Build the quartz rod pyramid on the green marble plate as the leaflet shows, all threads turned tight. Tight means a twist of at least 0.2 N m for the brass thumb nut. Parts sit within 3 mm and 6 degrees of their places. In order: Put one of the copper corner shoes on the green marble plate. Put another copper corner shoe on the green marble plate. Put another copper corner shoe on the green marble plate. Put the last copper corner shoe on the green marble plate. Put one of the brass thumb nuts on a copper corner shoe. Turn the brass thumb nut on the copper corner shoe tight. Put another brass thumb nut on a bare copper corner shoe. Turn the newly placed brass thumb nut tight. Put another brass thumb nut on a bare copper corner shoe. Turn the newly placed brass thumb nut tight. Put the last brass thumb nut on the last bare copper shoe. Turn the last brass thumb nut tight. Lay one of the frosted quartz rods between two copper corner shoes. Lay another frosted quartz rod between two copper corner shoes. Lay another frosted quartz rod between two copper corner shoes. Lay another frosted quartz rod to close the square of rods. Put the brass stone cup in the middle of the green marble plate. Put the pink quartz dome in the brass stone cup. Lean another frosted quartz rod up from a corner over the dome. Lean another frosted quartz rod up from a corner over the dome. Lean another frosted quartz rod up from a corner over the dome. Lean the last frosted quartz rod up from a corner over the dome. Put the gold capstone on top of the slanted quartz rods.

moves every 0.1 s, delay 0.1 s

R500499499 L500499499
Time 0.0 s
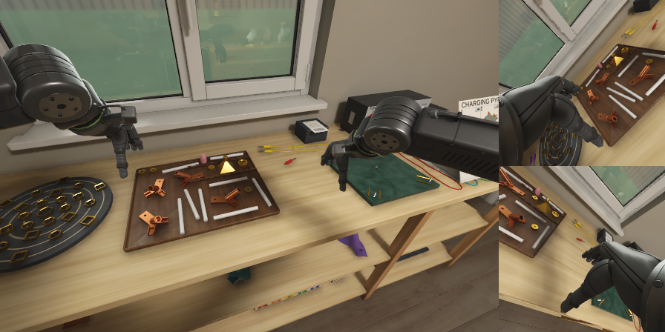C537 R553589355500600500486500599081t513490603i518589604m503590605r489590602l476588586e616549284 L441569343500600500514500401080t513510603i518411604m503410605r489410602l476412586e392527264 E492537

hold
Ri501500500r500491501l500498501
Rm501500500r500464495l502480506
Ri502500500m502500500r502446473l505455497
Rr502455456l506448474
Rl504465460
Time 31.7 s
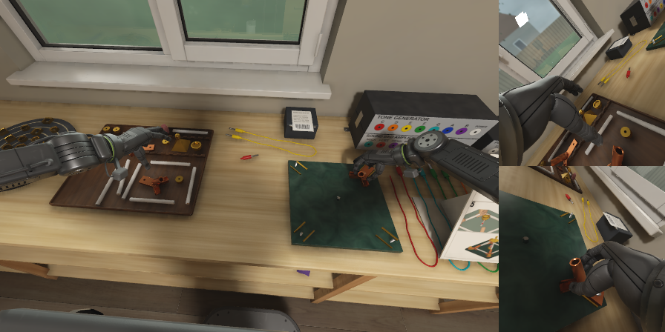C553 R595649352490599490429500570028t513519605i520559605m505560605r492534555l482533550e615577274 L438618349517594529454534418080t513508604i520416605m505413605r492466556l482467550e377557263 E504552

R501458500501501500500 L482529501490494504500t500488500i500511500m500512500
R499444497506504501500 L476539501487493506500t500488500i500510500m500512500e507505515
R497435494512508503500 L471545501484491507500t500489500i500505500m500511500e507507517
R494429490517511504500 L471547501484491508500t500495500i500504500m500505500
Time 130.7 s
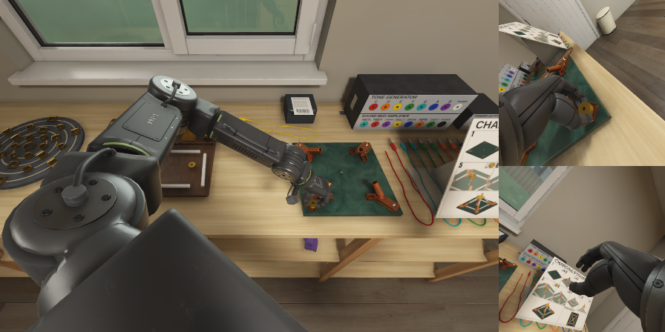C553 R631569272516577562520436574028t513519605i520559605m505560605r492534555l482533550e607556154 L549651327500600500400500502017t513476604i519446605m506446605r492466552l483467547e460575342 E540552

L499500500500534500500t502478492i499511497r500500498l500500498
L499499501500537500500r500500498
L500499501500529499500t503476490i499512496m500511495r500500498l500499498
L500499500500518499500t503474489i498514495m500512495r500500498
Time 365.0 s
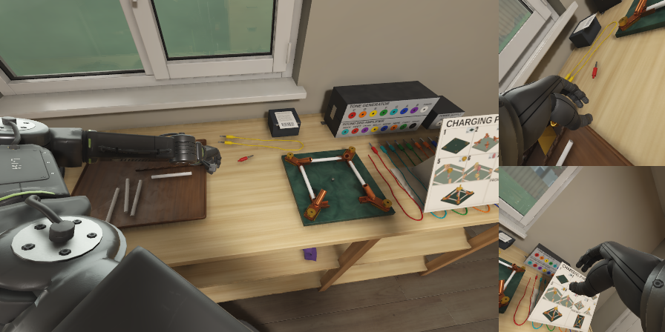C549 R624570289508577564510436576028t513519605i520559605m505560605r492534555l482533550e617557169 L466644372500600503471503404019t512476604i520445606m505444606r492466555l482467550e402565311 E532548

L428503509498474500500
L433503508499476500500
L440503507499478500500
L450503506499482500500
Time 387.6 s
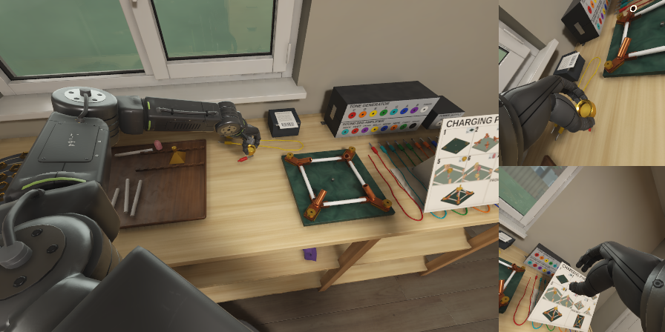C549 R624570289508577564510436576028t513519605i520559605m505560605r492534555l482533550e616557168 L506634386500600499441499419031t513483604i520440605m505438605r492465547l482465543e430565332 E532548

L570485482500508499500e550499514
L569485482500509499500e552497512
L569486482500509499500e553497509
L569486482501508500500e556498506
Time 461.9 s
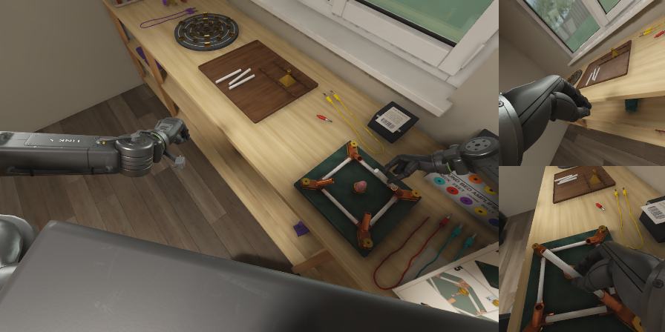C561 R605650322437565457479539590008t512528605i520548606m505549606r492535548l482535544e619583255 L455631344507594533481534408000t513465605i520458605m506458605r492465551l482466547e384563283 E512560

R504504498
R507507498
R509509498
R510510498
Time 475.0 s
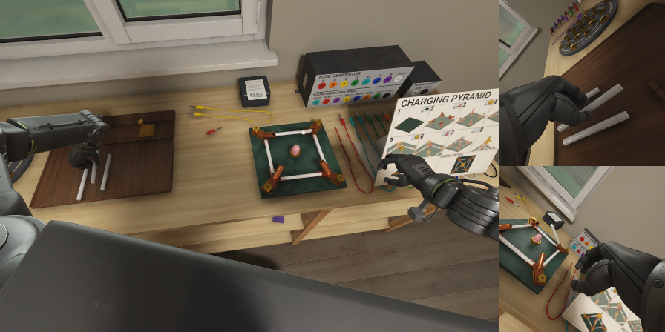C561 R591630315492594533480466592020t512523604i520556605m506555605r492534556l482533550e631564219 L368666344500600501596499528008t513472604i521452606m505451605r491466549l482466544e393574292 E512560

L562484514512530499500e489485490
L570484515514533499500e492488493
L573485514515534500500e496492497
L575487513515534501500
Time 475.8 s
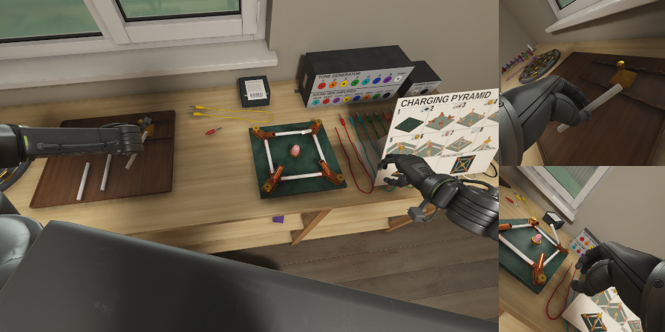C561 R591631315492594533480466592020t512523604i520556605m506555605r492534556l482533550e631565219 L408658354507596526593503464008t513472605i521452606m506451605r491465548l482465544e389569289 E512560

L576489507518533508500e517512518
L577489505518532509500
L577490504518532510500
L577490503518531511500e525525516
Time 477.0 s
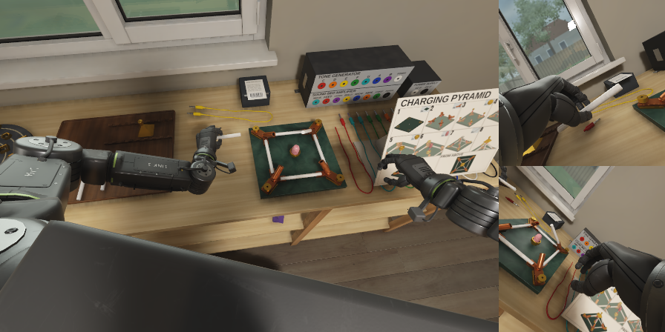C561 R591630315492594533480466592020t512523604i520556605m506555605r492534556l482533550e630564219 L480648358519574564513563423008t513472605i521452606m506451605r491465548l482465544e410594298 E512560

L575493493522524521500
L575494492522523522500
L576494491522522523500e548509516
L575494490522520524500e551505517
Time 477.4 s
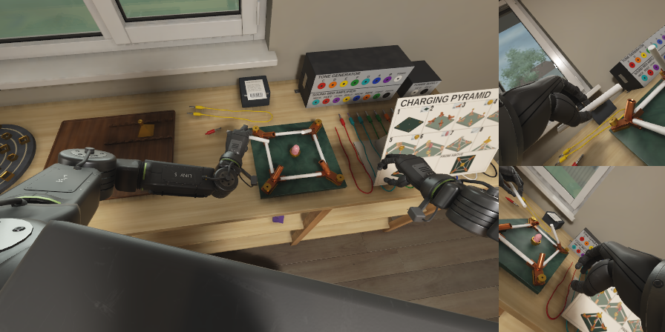C561 R591631315492594533480466592020t512523604i520556605m506555605r492534556l482533550e630564219 L503646357521563575480578440008t513472605i521452606m506451605r491465548l482465544e422602299 E512560

L575494488522519524500e553502516
L575495487522518525500e554500514
L574495485521517525500e555498511
L568497485519515524500e553498508
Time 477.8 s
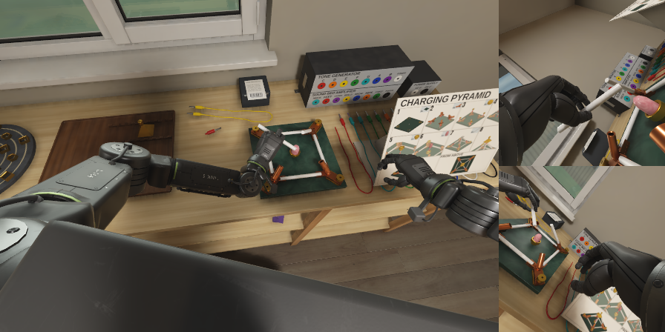C561 R591631315492594533480466592020t512523604i520556605m506555605r492534556l482533550e630564219 L527644354523550583450580466008t513472605i521452606m506451605r491465548l482465544e438604304 E512560

L560499486517512520500e549498504
L544507490511508514500
L529513495
L516515498502502503500
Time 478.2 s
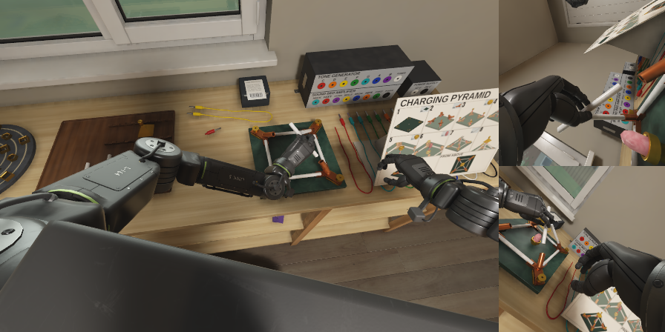C561 R590631315492594533480466592020t512523604i520556605m506555605r492534556l482533550e630564219 L547644350525539589429570489008t513472605i521452606m506451605r491465548l482465544e453604305 E512560

L507513500
L502508500
hold
hold
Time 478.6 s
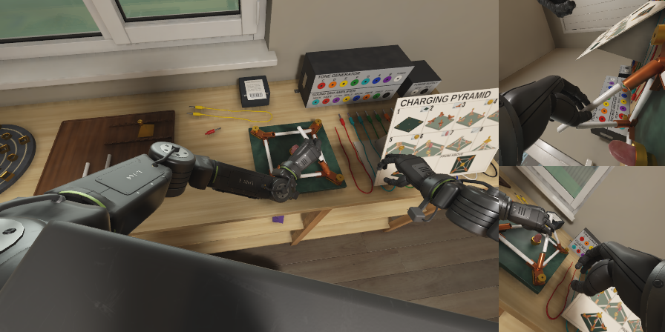C561 R590631315492594533480466592020t512523604i520556605m506555605r492534556l482533550e630564219 L551648350526538589427568492008t513472605i521452606m506451605r491465548l482465544e459605304 E512560

hold
L499500499
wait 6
L498499500
hold
hold
L498499499500501502500
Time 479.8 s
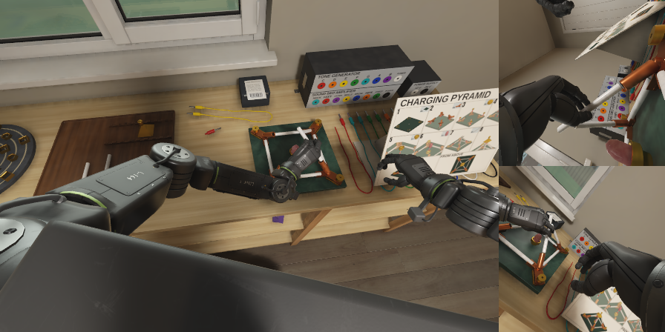C561 R590631315492594533480466592020t512523604i520556605m506555605r492534556l482533550e630564219 L551649350526538589427568492008t513472605i521452606m506451605r491465548l482465544e459606303 E512560

L497500499500502503500
hold
L498501499
L500501498500501501500
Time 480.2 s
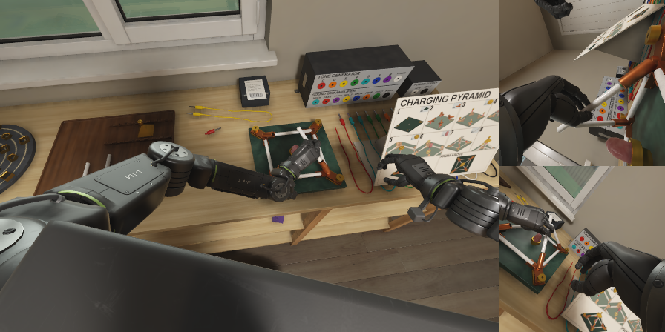C561 R590631315492594533480466592020t512523604i520556605m506555605r492534556l482533550e630564219 L551649350526539588426566493008t513472605i521452606m506451605r491465548l482465544e458605304 E512560

L502502497
L503503496
L502503497
L501502497
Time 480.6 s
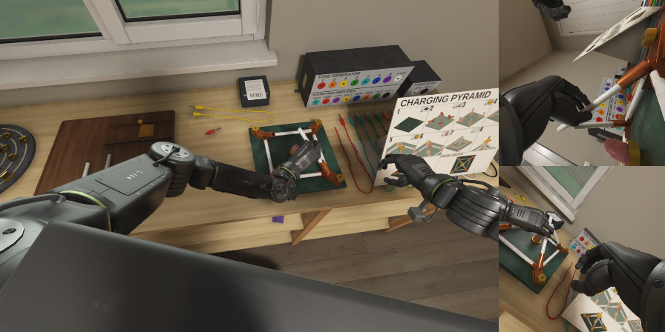C561 R590631315492594533480466592020t512523604i520556605m506555605r492534556l482533550e630564219 L551650349526539588425566493008t513472605i521452606m505451605r491465548l482465544e459605303 E512560

L500501498t502491497i498506498m500502499
L500500498
hold
hold
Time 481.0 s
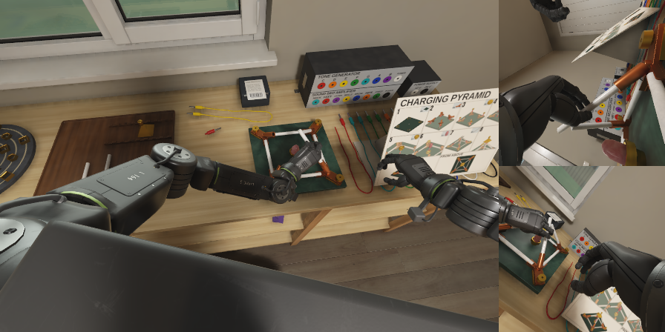C561 R590631315492594533480466592020t512523604i520556605m506555605r492534556l482533550e630564219 L552650349526539588425566493008t514472604i520452606m506451605r491465548l482465544e460606303 E512560

hold
L501501498
L503503497
L506506495
L508508493
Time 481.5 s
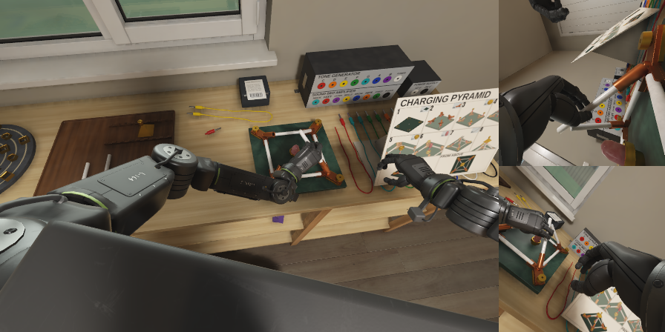C561 R590631315492594533480466592020t512523604i520556605m506555605r492534556l482533550e630564219 L553651349526539588425566493008t514472604i520452606m506451605r491465548l482465544e461606302 E512560

L508509492
L508509492
L506507494
L504504495t501494499i499504499
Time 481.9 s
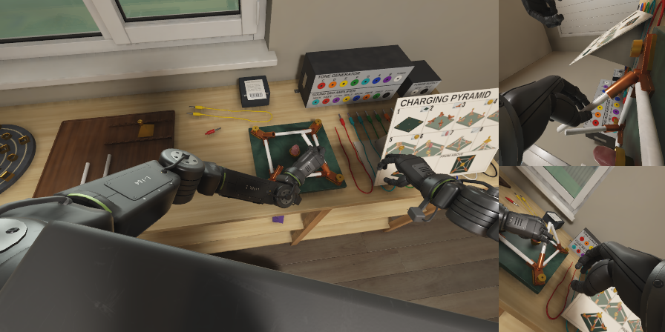C561 R590631315492594533480466592020t512523604i520556605m506555605r492534556l482533550e630564219 L555654347526539588425566493008t514472604i520452606m506451605r491465548l482465544e464608300 E512560

Lt500498500i500502500m500501500
Lt500501500i500499500m500499500
L499499498m500498500
Lt500502500i500498500m500497500
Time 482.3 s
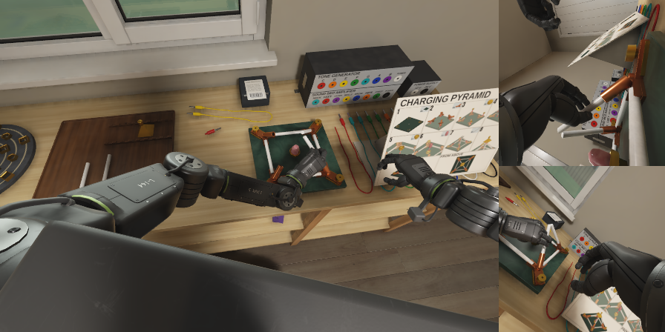C561 R590631315492594533480466592020t512523604i520556605m506555605r492534556l482533550e630564219 L556655346526539588425566493009t513473605i520451606m506451605r491465548l482465544e466608299 E512560

Lt501502500i500497500m500497500
Lt500504500i500494500m500496500r500500501l500500501
Li500494499l501502502
Li500496499m500497500r500501505l500501502
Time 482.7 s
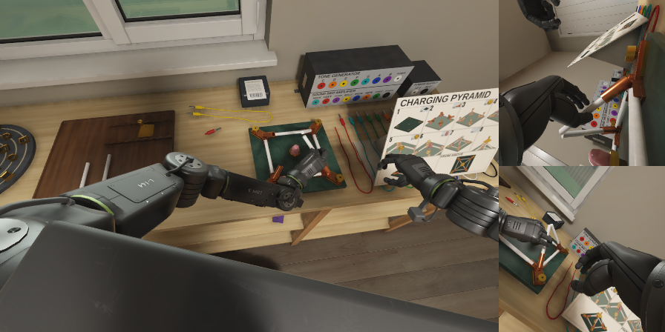C561 R590631315492594533480466592020t512523604i520556605m506555605r492534556l482533550e630565219 L556655346526539588425566493015t514475605i520448606m506447605r491465548l482465544e465608299 E512560

Lt499500500
Ll501501502
L499500500r500500503l501501503
L499501503
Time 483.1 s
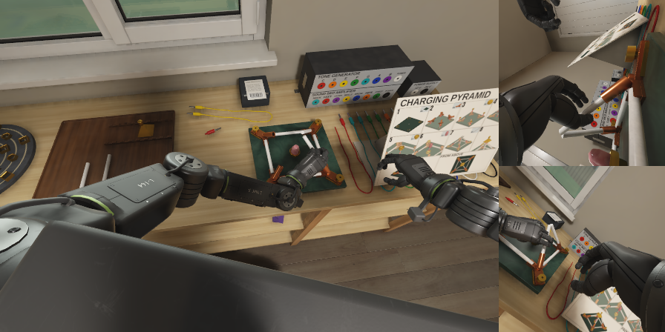C561 R590631315492594533480466592020t512523604i520556605m506555605r492534556l482533550e630565219 L556655346526539588425566493020t513477605i520444605m506444605r491466553l482467547e465608299 E512560

L500503505
L500502505r500500501l500500501
Ll500500501
hold
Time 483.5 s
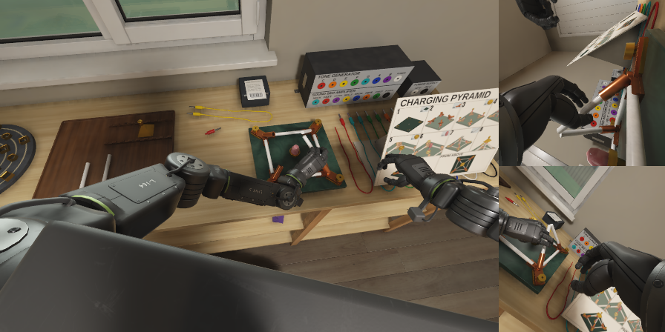C561 R590631315492594533480466592020t512523604i520556605m506555605r492534556l482533550e630565219 L556656347526539588425566493020t512477605i520444605m506444605r492466555l482467549e466608299 E512560

hold
Lt500496499i500502500m500502500
Lt500494499i500504500m500504500
Lt500495500
Li500504500m500504500
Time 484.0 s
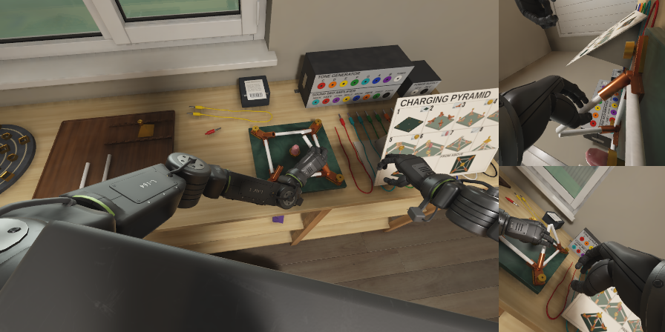C561 R590631315492594533480466592020t512523604i520556605m506555605r492534556l482533550e630565219 L557656347526539588425566493014t513473604i520446605m506447605r492466555l482468550e467608299 E512560

Lt500497500i500504500m500504500
Lt500496500i500504500m500504500
Lt500500499i500504500m500505500
Lt500499500i500502500m499500500
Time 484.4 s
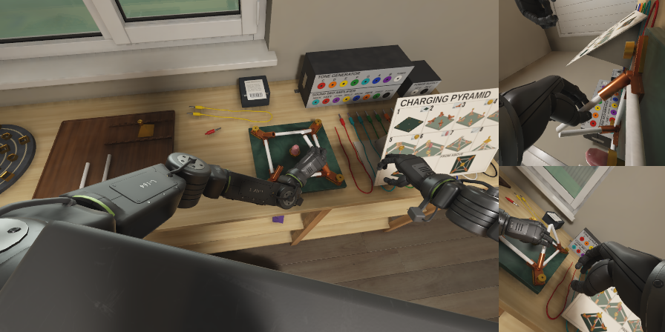C561 R590631315492594533480466592020t512523604i520556605m506555605r492534556l482533550e630564219 L557656347526539588425566493008t512471605i520450605m506450605r492466555l482468550e467608299 E512560

Lt501494498i499502499m499502499
Lt501488497i499503499m499503498r500500497l500500498
Lt501489497l501500498
Li499504499m500504498
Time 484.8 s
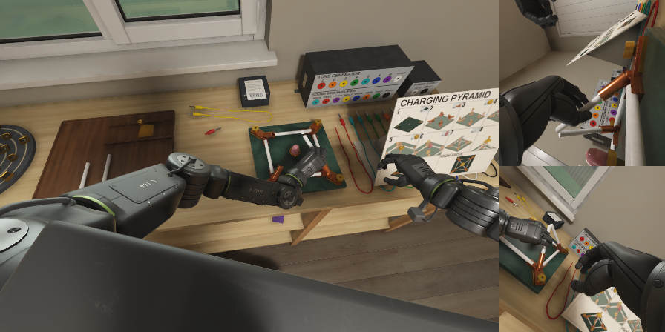C561 R590631315492594533480466592020t512523604i520556605m506555605r492534556l482533550e630565219 L557656347526539588425566493007t513470604i520451605m505451605r492466554l482467549e467608299 E512560

Lm500505498r500500498l501499498
Lr500500498
Lr500500498l500500498
hold
Lr500500498l500500498
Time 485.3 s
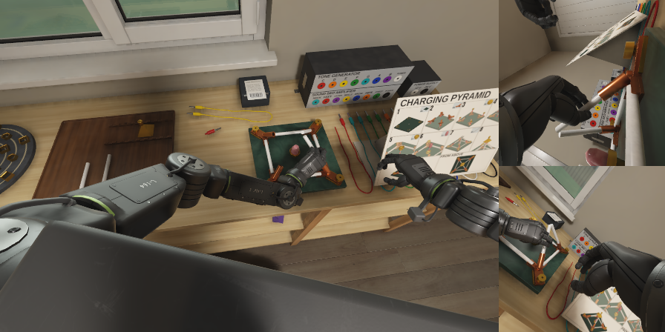C561 R590631315492594533480466592020t512523604i520556605m506555605r492534556l482533550e630564219 L557656347526539588425566493006t512470604i519451605m505451605r492466551l482467546e467608299 E512560

L499499500498498501500
L500498499495495503500
L500498499493492505500r500499498l500499499
L501498499491491507500
L501498499490490508500e505498501
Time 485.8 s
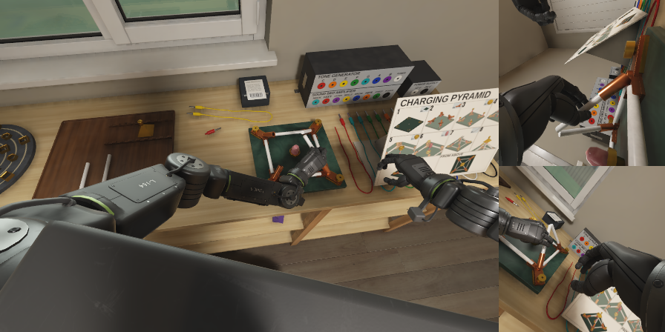C561 R590631315492594533480466592020t512523604i520556605m506555605r492534556l482533550e630564219 L557656347522543588424564488006t512470604i519451605m505451605r492466549l482467544e467608299 E512560

L501498499490490507500
L500498499493492505500
L500498499496495503500t500492497i500504498r500499499l500499499
L499499499
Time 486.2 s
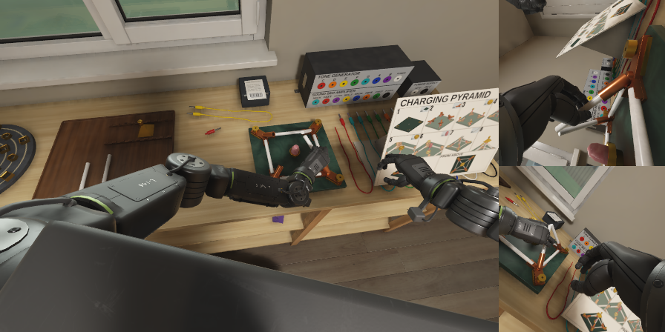C561 R590631315492594533480466592020t512523604i520556605m506555605r492534556l482533550e630565219 L557656347509553584421556474006t512470604i519451605m505451605r492465548l482466544e468608299 E512560

Lt500494498i500503499m500503499
Lt500498500i499501500m500501500l500501500
Lt500501500i499499500m500499500r500501501l500501501
Li499498500m500498500
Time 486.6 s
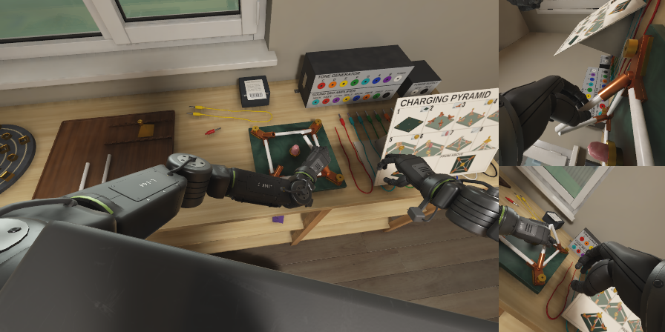C561 R590631315492594533480466592020t512523604i520556605m506555605r492534556l482533550e630565219 L557656347507554584421554471007t512471604i520451605m505451605r492464547l482465543e468608299 E512560

Lt500501500i500498500m500498500
Lt500502500i500497500m500497500
Lt500505500i500495500m500495500r500500501l501500501
Ll500500501
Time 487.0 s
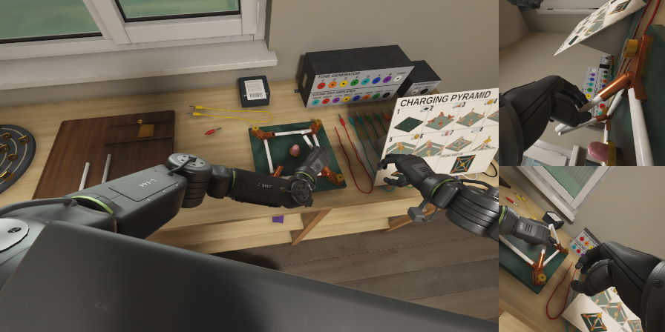C561 R590631315492594533480466592020t512523604i520556605m506555605r492534556l482533550e630565219 L557656347507554584421554471011t512473605i519449605m505448605r492465548l481466544e468608299 E512560

Lt501503500i501497500r500501505l501501504
hold
Lr500501503
Lr500500502
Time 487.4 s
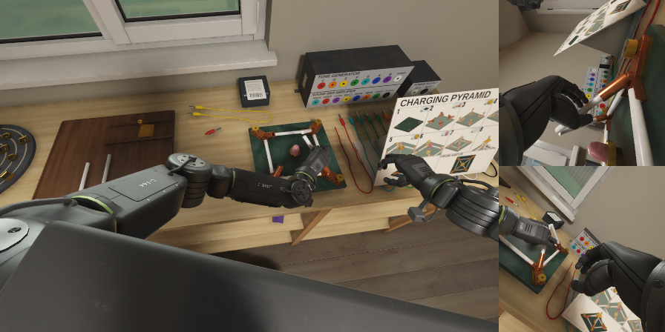C561 R590631315492594533480466592020t512523604i520556605m506555605r492534556l482533550e630565219 L557656347507554584421554471019t512477604i520445605m505444605r492466552l482467547e468608299 E512560

Lr500500502l500500501
hold
Ll500500501
Lr500500501l500500502
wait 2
L498495494
L497490487
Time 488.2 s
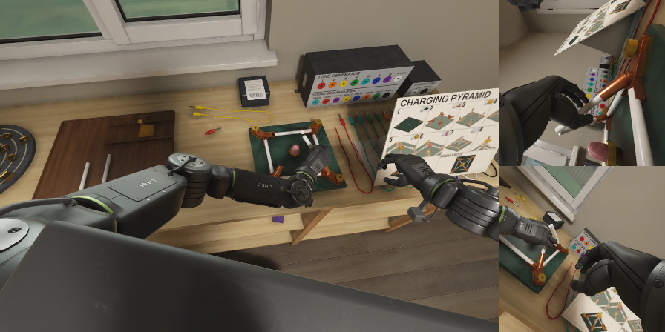C561 R590631315492594533480466592020t512523604i520556605m506555605r492534556l482533550e630565219 L557656347507554584421554471020t513477604i520445605m505444605r492466555l482467550e468608299 E512560

L493484479
L486480476499499498500
L468482489495494491500e467502505
L450488506491489483500e456502504
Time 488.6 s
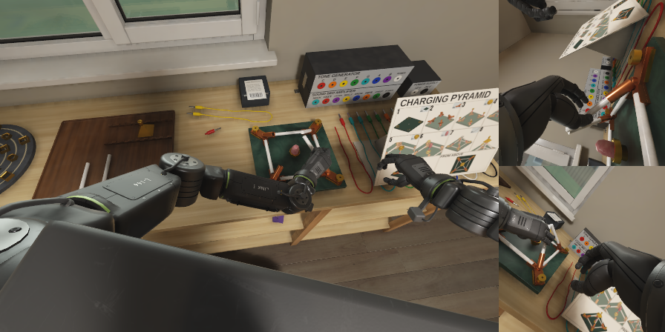C561 R590631315492594533480466592020t512523604i520556605m506555605r492534556l482533550e630565220 L553651341507555583423556470020t513477604i520444605m505444605r492466555l482467550e462609300 E512560

L435493520488484476500e448502502
L428497526487482473500e445502498
L425499527487480473500e445502494
L424500525486480473500e446500491
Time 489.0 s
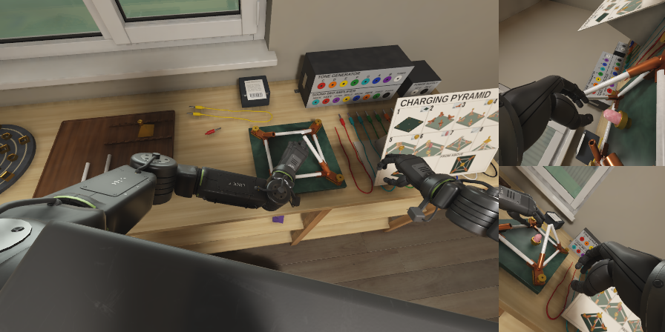C561 R590631315492594533480466592020t512523604i520556605m506555605r492534556l482533550e630565219 L536650347508563577442566452020t513477604i520444605m505444605r492466555l482467550e449609300 E512560

L423501523486479474500e447498489
L422502520486478475500e448496487
L422502518486478476500e450494486
L421503516485477477500e452492485
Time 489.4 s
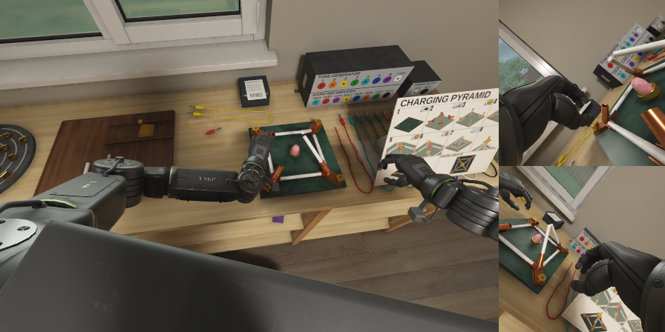C561 R591631315492594533480466592020t512523604i520556605m506555605r492534556l482533550e630564219 L513650354511572568474569432020t513477604i520444605m505444605r492466555l482467550e433609298 E512560

L421503514485476478500e453489485
L421503512485475479500e455486485
L421504509485475480500e457484484
L421504507485475482500e459481484
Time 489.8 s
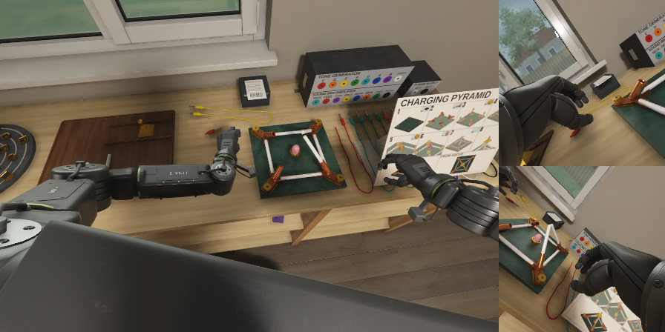C561 R591630315492594533480466592020t512523604i520556605m506555605r492534556l482533550e630564219 L489652358513580559509558419020t513477604i520444605m505444605r492466555l482467550e418606293 E512560

L420504505484474483500e461479484
L420504503484473485500e463478485
L421504500484472486500e466476486
L421505498484472487500e469475487
